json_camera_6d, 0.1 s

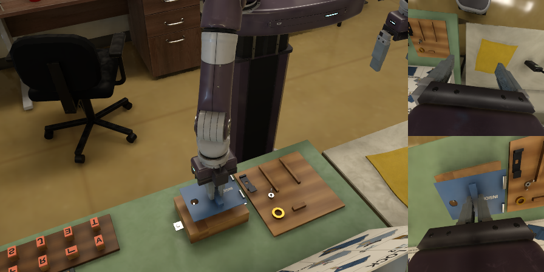R 26 136 895, 4 71 70, 92 -29 25, 13. L 464 -184 885, 2 72 70, 95 -23 20, 94. Base. Camera 818, -2 -72 -70
{"right": {"position": [0.026, 0.136, 0.895], "rotation": [-0.381, -0.641, 0.666, 0.924, -0.294, 0.246], "gripper": 0.013}, "left": {"position": [0.464, -0.184, 0.885], "rotation": [-0.302, -0.661, 0.686, 0.953, -0.226, 0.202], "gripper": 0.094}, "base": [0.000, 0.000, 0.000]}

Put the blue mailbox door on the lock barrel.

{"right": {"position": [0.026, 0.137, 0.897], "rotation": [-0.382, -0.645, 0.663, 0.924, -0.289, 0.251], "gripper": 0.000}, "left": {"position": [0.464, -0.184, 0.885], "rotation": [-0.302, -0.661, 0.687, 0.953, -0.226, 0.202], "gripper": 0.094}, "base": [0.000, 0.000, 0.000]}
